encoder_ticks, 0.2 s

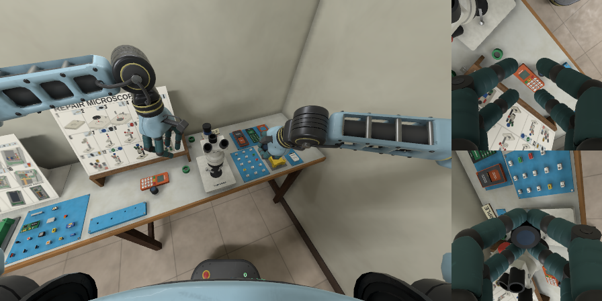R joints 105 56 -106 129 -113 65 76, 477 -140 1062, 49 15 -86, -87 -1 -50, 0, tips 20 -7 129, 19 8 130, -19 8 130, -19 -9 130. L joints 116 49 -103 113 -72 90 -142, 423 169 1122, 0 0 -100, -92 40 0, 17, tips 19 17 131, 19 -16 131, -19 -16 131, -19 16 131. Torso joints 765. Base. Head 0 50. Camera 131 -1 1460, 64 0 -77, 0 -100 0
3242,2690,845,3514,762,2792,2909,0,20,-7,129,19,8,130,-19,8,130,-19,-9,130,3370,2607,873,3333,1232,3069,435,17,19,17,131,19,-16,131,-19,-16,131,-19,16,131,765,0,0,2048,2047,2616

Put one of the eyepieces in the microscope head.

3272,2533,913,3479,825,2866,3009,0,19,-2,127,19,-3,125,-19,-3,125,-19,3,125,3370,2607,874,3334,1232,3069,435,17,19,17,131,19,-16,131,-19,-16,131,-19,16,131,765,0,0,2048,2046,2616
